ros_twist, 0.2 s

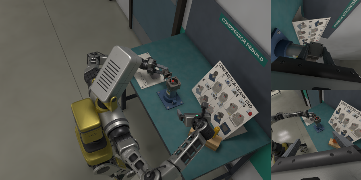R 394 -228 1252, 28 76 -59, 94 -34 0, 110. L 539 239 972, 71 -70 0, 0 0 100, 43. Base. Camera -154 -715 2343, 26 52 -81, 91 -41 3

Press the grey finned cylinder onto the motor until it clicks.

right_twist: {linear: {x: 0.000, y: 0.000, z: 0.000}, angular: {x: 0.00, y: 0.00, z: 0.00}}
right_gripper: {position: 0.110}
left_twist: {linear: {x: 0.002, y: -0.036, z: 0.003}, angular: {x: 0.07, y: 0.07, z: 0.00}}
left_gripper: {position: 0.034}
cmd_vel: {linear: {x: 0.000, y: 0.000}, angular: {z: 0.00}}
